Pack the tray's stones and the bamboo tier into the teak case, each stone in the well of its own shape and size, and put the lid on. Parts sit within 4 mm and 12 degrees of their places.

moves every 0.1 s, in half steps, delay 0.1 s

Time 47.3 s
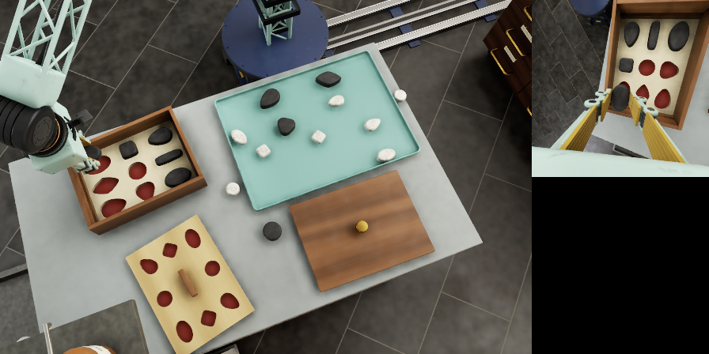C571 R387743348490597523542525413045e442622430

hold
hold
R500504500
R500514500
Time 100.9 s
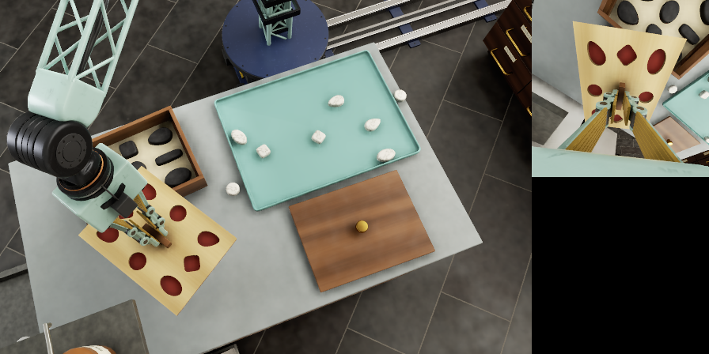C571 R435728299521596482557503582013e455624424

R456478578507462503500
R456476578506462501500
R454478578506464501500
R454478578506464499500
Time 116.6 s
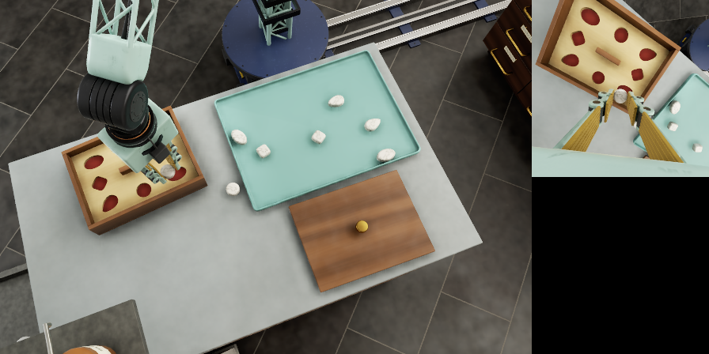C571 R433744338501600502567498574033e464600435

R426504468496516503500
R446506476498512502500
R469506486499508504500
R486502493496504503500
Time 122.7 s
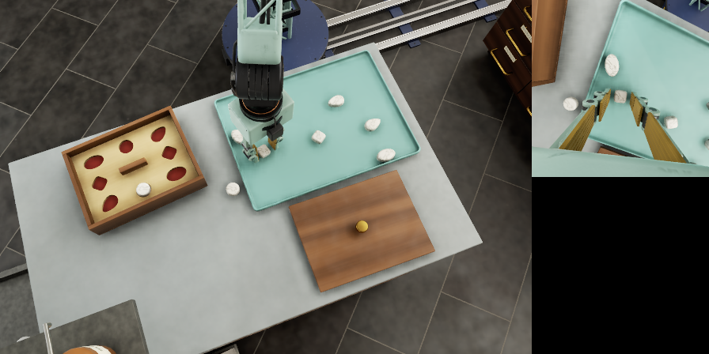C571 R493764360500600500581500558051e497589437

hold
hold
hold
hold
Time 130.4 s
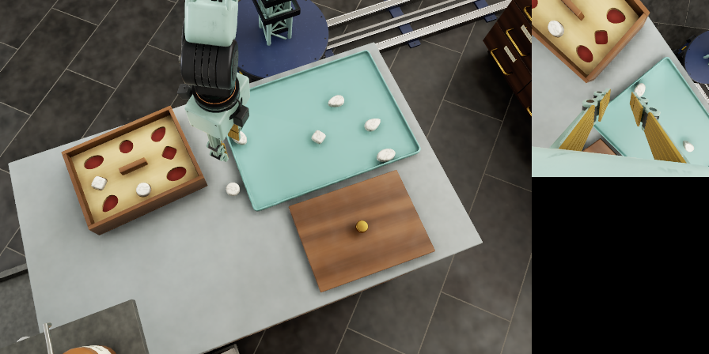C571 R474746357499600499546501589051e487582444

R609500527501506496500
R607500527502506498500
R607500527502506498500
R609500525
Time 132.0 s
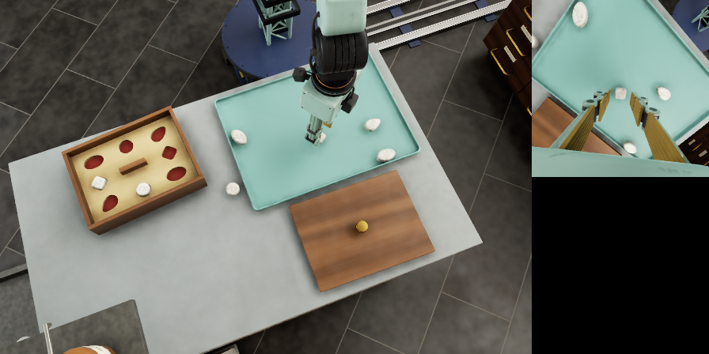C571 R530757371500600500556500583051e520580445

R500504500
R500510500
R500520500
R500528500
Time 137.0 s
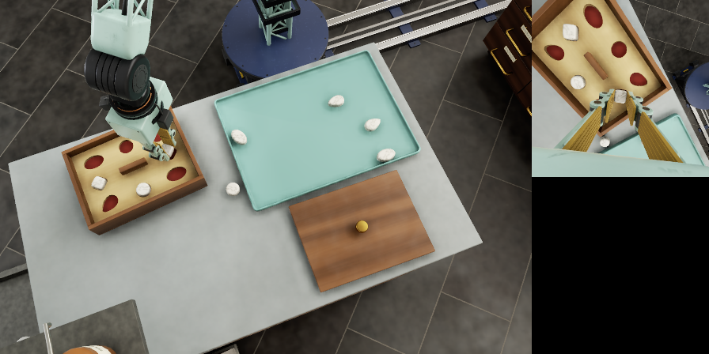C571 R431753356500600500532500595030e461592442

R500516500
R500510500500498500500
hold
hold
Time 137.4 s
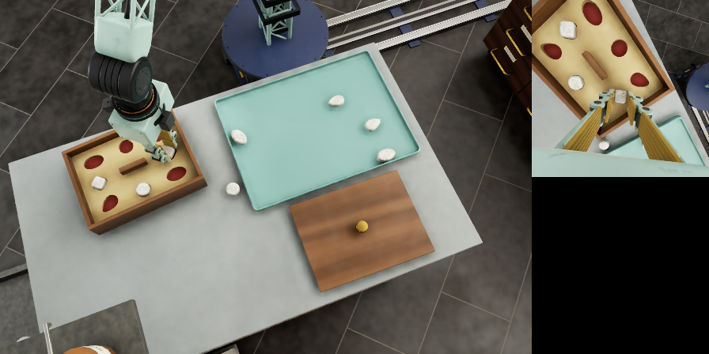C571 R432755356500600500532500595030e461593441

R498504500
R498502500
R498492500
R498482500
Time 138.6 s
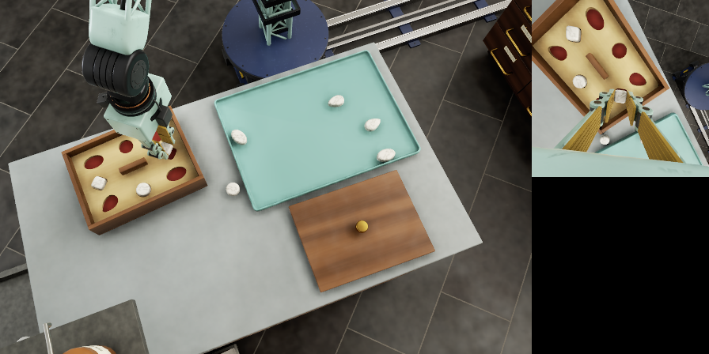C571 R431750356500600500532500595030e461590443

R502504500
R504510501
R504518501
R504522501
R502522502
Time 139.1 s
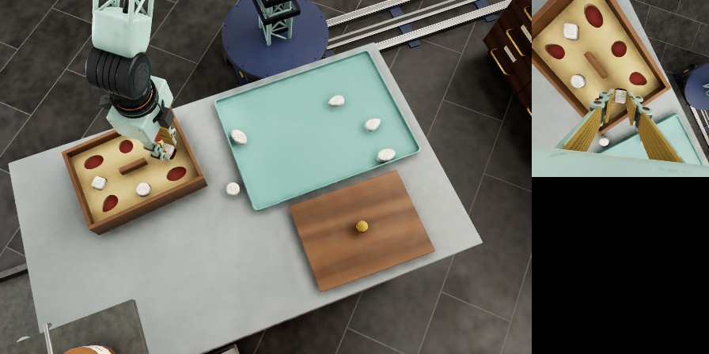C571 R432752357500600500532500595030e461591442

R502520502
R500512500
R500506500
R500502500
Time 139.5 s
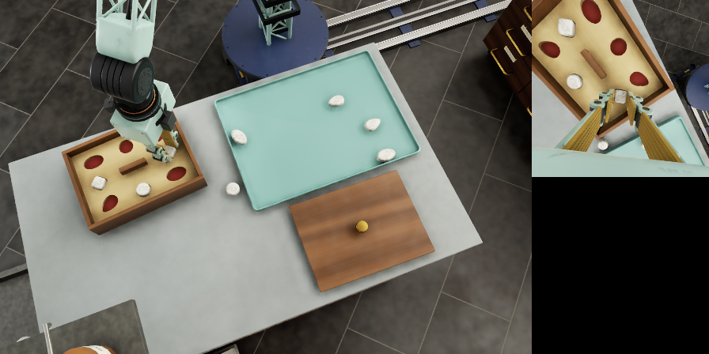C571 R432756357500600500532500595030e461593440

hold
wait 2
R500500500500500500514
R500500500500500500506
hold
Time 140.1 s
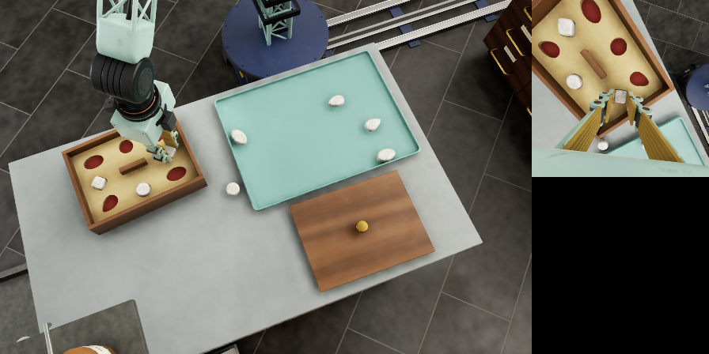C571 R432756357500600500532500595030e461593440

hold
R500498500
R500494500
R500488500
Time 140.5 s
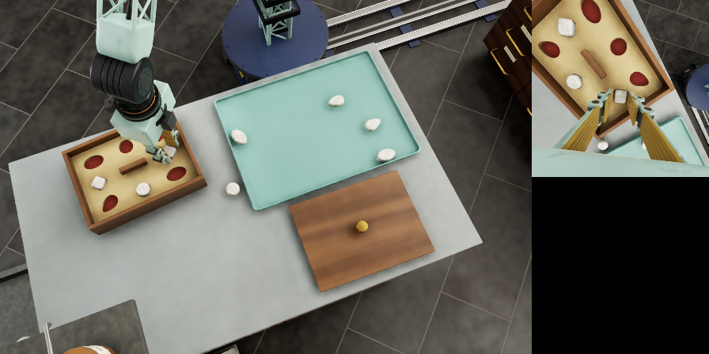C571 R432756357500600500532500595036e461593441

R502474500
R507460496500498500500
R524452487500494500500
R540456478500490500519
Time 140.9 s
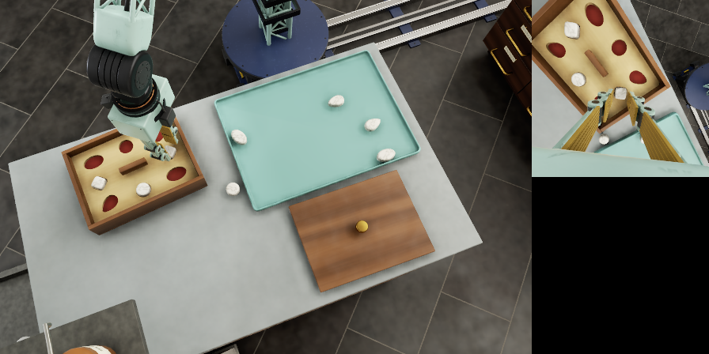C571 R434748356500600499530501595036e463589443

R563472467502484500500
R577488458502482500500
R590504449500478500500
R596510448500476500500
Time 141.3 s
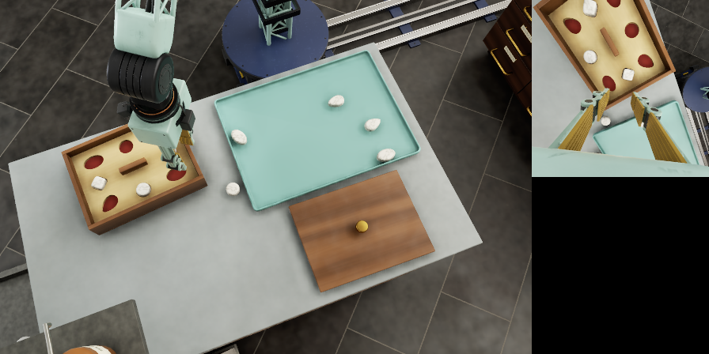C571 R447744349500600500520500598055e470589441

R596512448500476500500
R592516449500478500500
R577530458498478498500
R559540468498478498500
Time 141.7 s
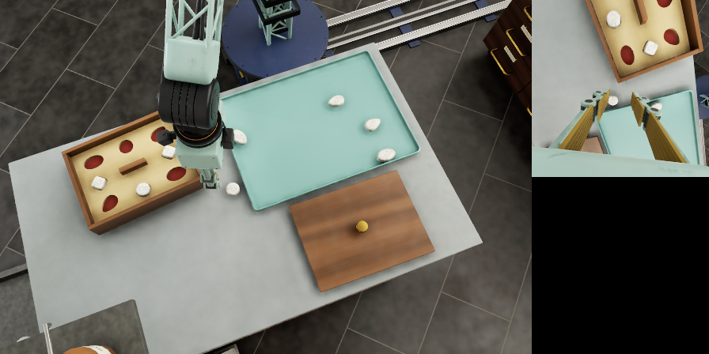C571 R466747338499600501503499600055e482595434

R537546480497482496500
R520544488497486496500
R507530496498492498500
R502518500498496498500
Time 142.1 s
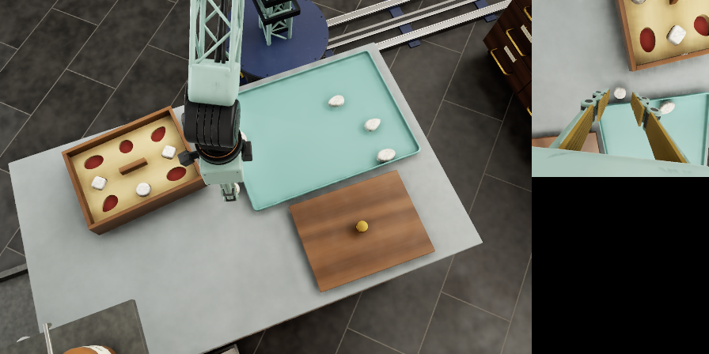C571 R473756334500600501490499600055e486602429

hold
hold
R500500500
hold
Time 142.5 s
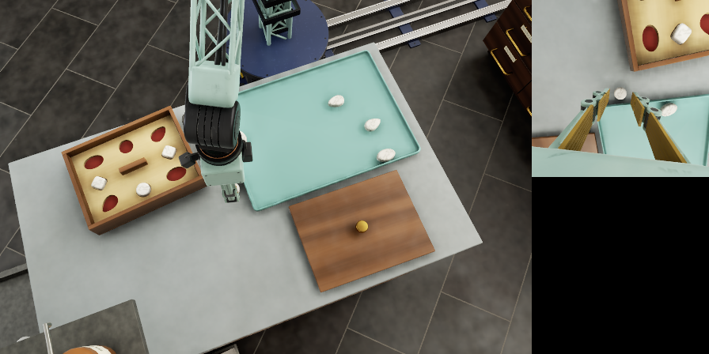C571 R474758334500600500489500599055e486603428

hold
R500504500
R500510500
R500520500
R500528500
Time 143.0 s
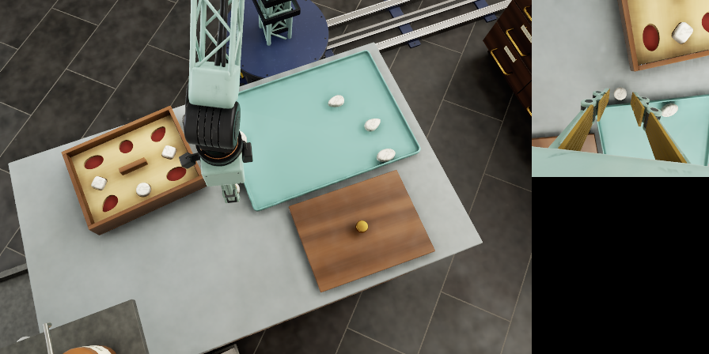C571 R474760334500600500489500599055e486604427

R500528498
R500524500
R500514500
hold
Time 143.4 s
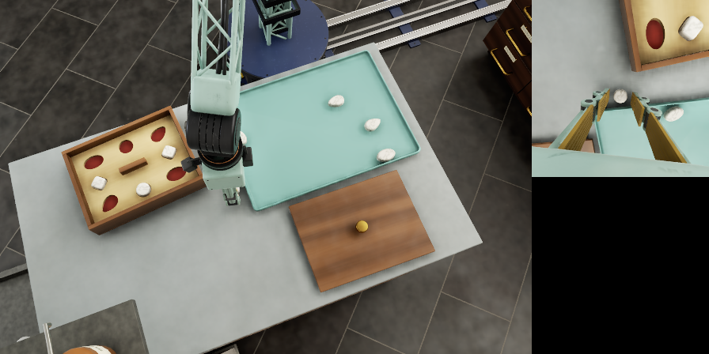C571 R473764334500600500489500599055e486606426

R500502500
R500500500498500500474
hold
R500500500500500500500
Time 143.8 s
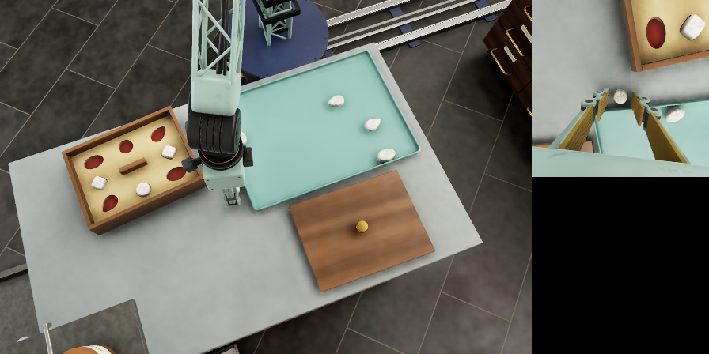C571 R473765334500600500489500599047e486606426

hold
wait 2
R500500500500500500495
R500496500
R500488500
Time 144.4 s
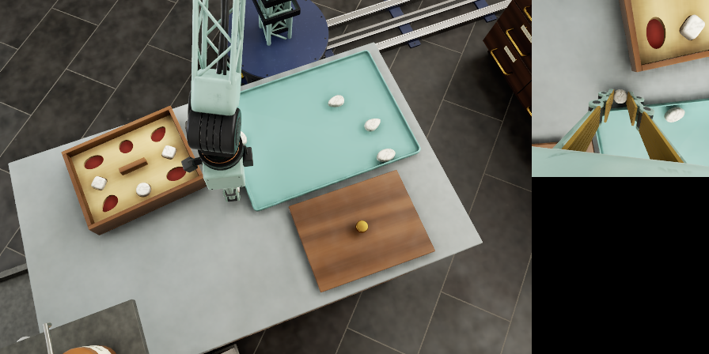C571 R473765334500600500489500599034e486606426

R500468500
R498448500
R489432504500502500500
R477426509500506500500
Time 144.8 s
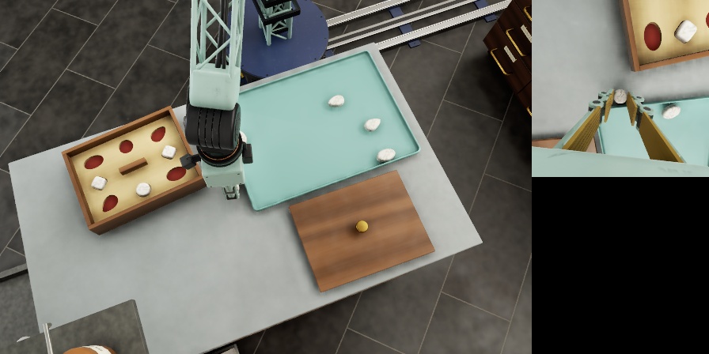C571 R473759334500600500489500599034e486603428

R456438517502512500500
R436456525502518500500
R415478533502524500500
R402488538502528500500
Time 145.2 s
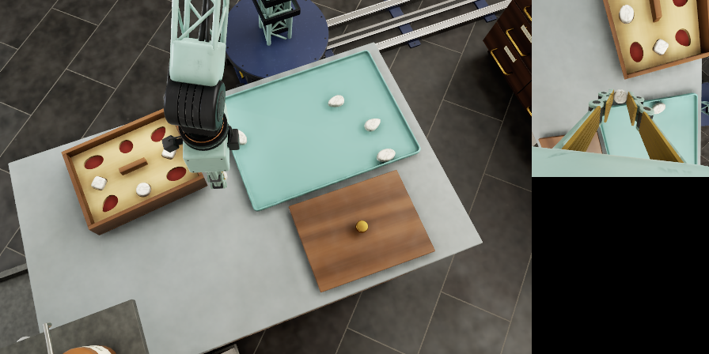C571 R463746338500600499499501600034e479593435

R394494540502530500500
R394498540502530500500
R394498540502528502500
R394498540500528502500
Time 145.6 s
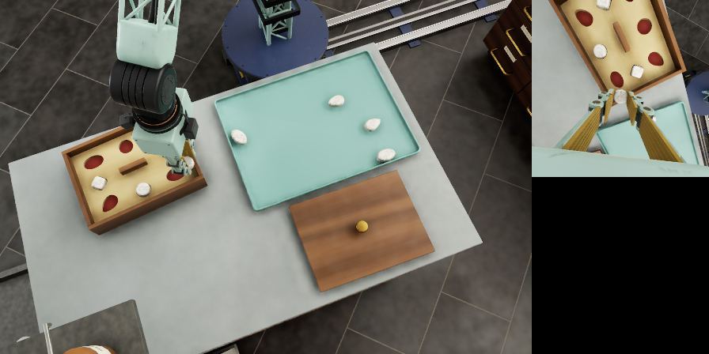C571 R444744346501600499518500598034e469592439

R396498539500530502500
R396496539500530502500
R400496538503528504500
R405500535503526504500
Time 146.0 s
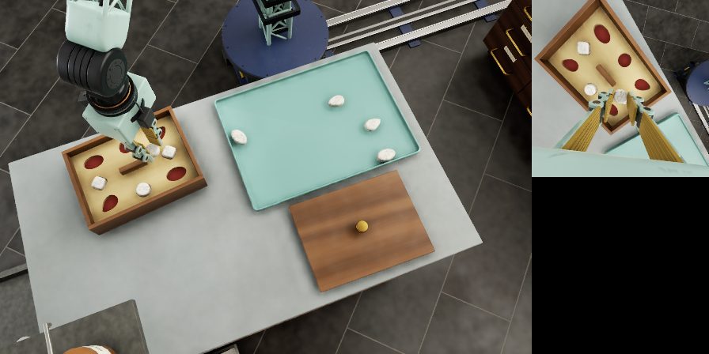C571 R422744354501600499539500592034e456591444

R424504529501522504500
R443506522500516502500
R468504513500510502500
R485504505500506502500
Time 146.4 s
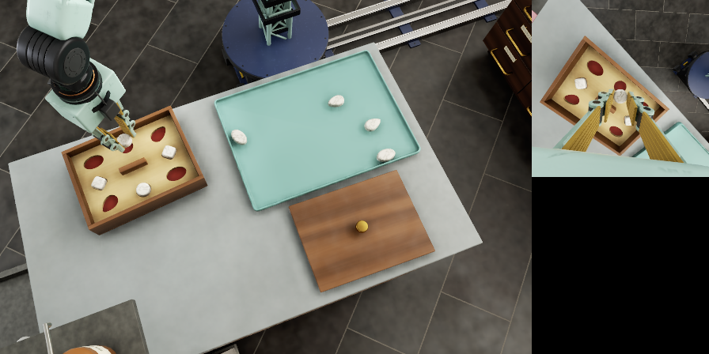C571 R406744360501600499553500585034e447592447

hold
hold
hold
R500506500
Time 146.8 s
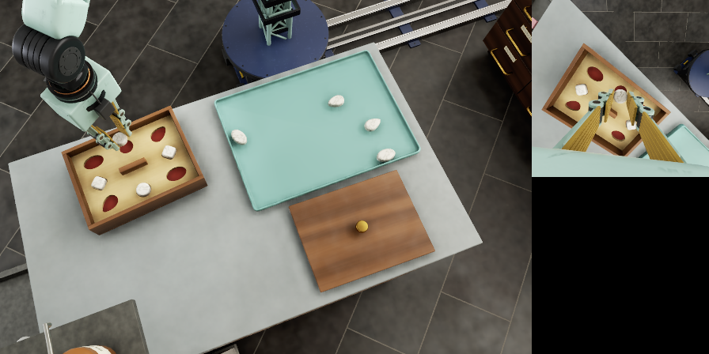C571 R404745361500600500555500583034e446592448

R500512500
R500528500
R500538500
R500540500
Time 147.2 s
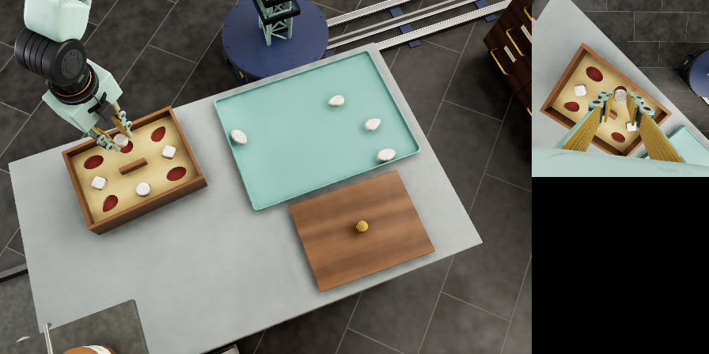C571 R404747361500600500555500583034e446594447

R502530500
R502520500
R500516500
R500510500
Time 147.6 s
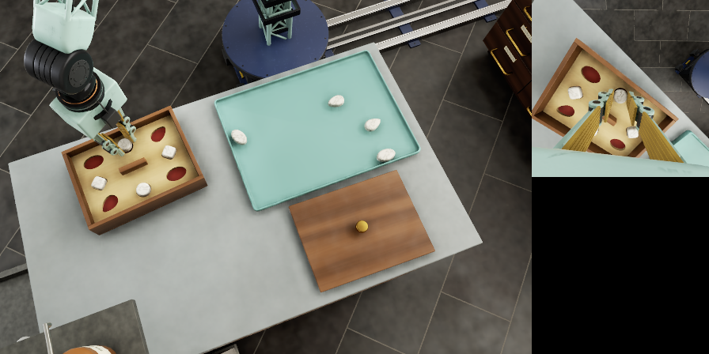C571 R404755361500600500555500583034e445598444

R500504500
hold
hold
R500500500500500500515
R500500500500500500506
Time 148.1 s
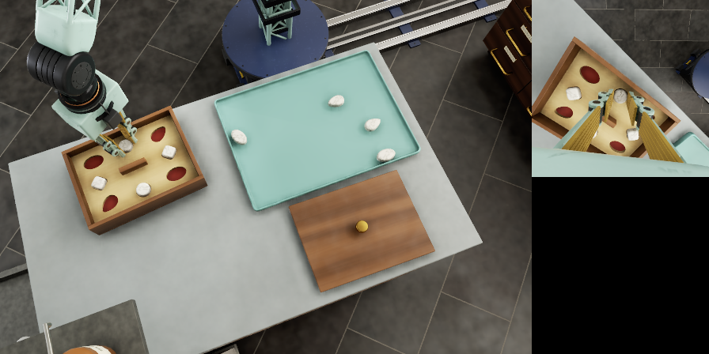C571 R404756361500600500555500583034e445598444

hold
hold
hold
R500496500
R500490500
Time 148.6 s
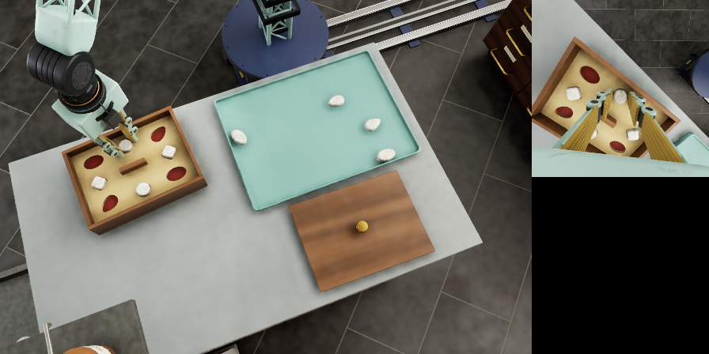C571 R404756361500600500555500583040e445598444

R506476501
R516466501502502500500
R537460501502504500500
R557464499500506500530
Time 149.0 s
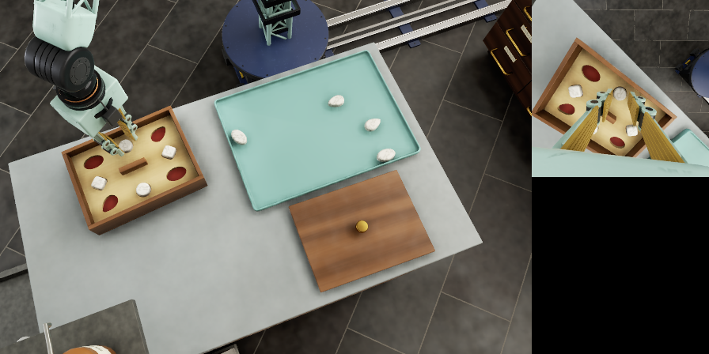C571 R405752361500600500556500583040e446595445

R581476498500508500500
R596490499502510500500
R607500497502512500500
R610502498502512500500
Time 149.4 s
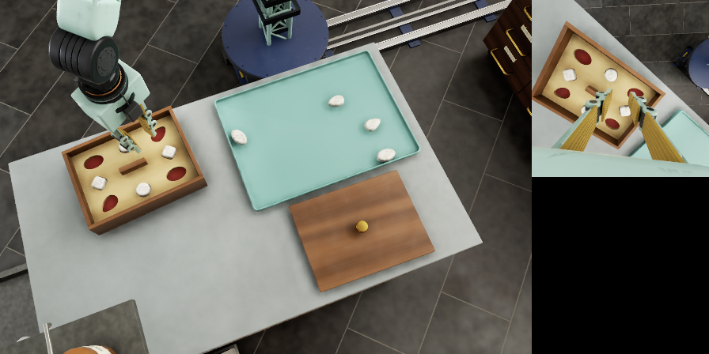C571 R421746361500600499560501580049e456588447

R612502498502512498500
R612502498502512498500
R610502498502512498500
R612502498500512498500
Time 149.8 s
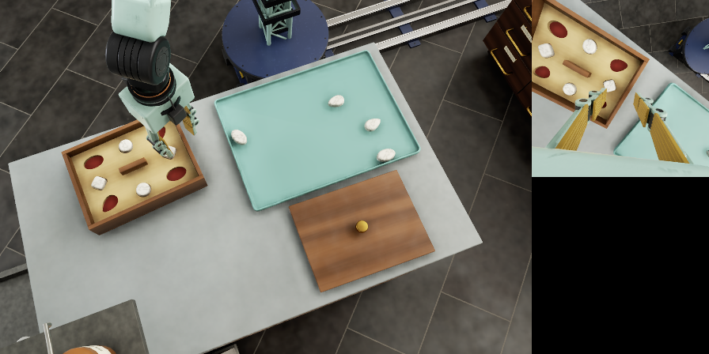C571 R447747360499600500568501573070e473583445

R610502498500510498500
R612500498500510498500
R612502498501512496500
R610504498501512496500
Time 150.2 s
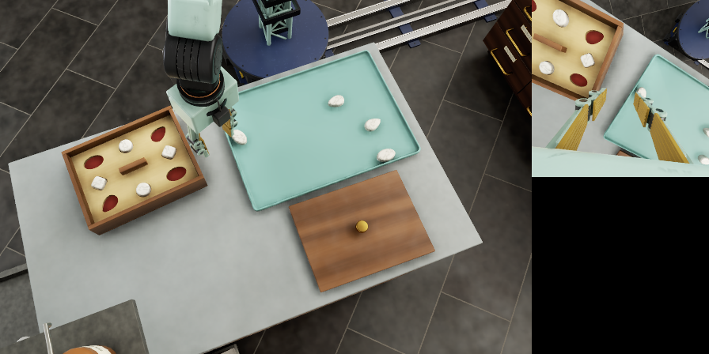C571 R467747360498600499573502568070e483581445

R610502498501512496500
R612504498502512498500
R612502500500512498500
R612504500500510498500
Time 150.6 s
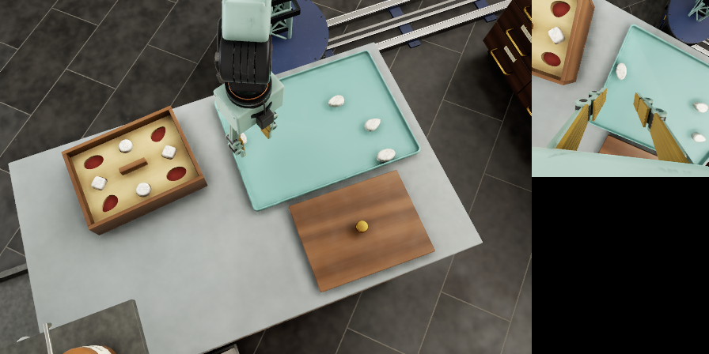C571 R490748360499600500579501561070e496581444

R610502498499510496500
R609502496501512496500
R610502498501512496500
R612502498500512498500
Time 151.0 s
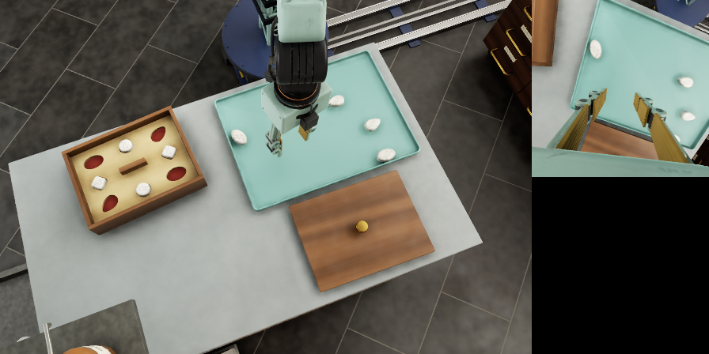C571 R516748359499600500585501553070e513581443

R612504498500510498500
R612504498500510498500
R610502498499512496500
R610502498499512496500
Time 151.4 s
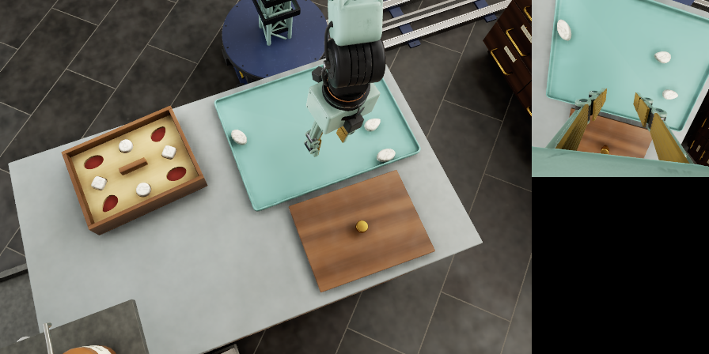C571 R536749359498600500588501547070e524583443

R610502498499512496500
R610506498500512498500
R598514499500510498500
R581522498499510496500
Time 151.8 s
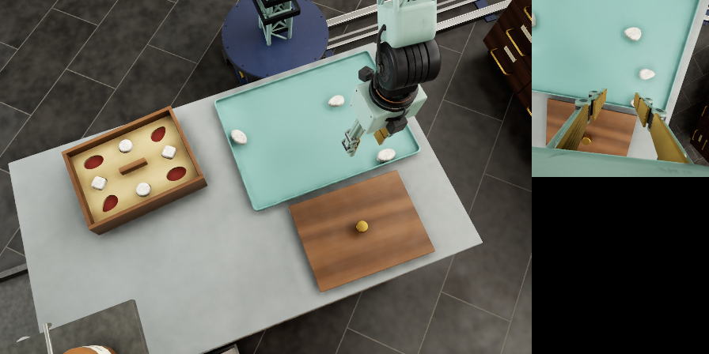C571 R559749359499600500592501538070e537586443

R557528499499508496500
R537526501499506496500
R516522499499504496500
R504514499
